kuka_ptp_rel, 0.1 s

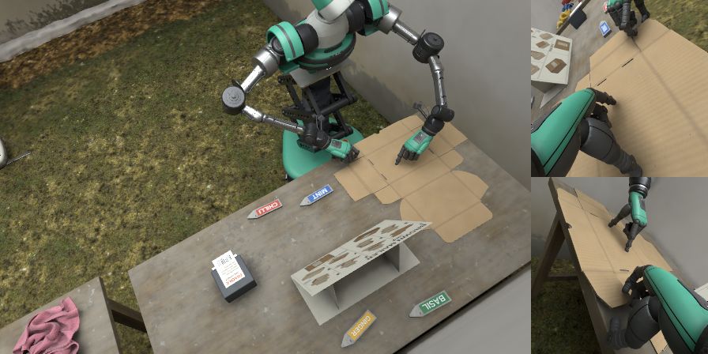R joints 76 74 -94 120 64 -19 7, 466 -160 783, 17 18 -97, 66 71 25, 26, tips 16 18 106, 16 75 107, 6 43 74, -10 40 67, -21 39 59. L joints 80 27 -77 64 102 -63 -59, 596 59 791, 2 1 -100, -8 100 0, 75, tips 15 14 122, 15 -109 122, 6 -44 74, -10 -40 67, -21 -39 60. Torso joints 198. Base. Camera 1143 -727 2049, -52 15 -84, 46 88 -13

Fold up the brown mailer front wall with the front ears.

R: PTP_REL {A1 -1.73, A2 -0.58, A3 1.63, A4 0.85, A5 -6.28, A6 -1.08, A7 6.47}
R: GRIP(26.2)
L: GRIP(59.8)
L: SET_thumb({thumb_x 0.0, thumb_y -1.4, thumb_z 0.3})
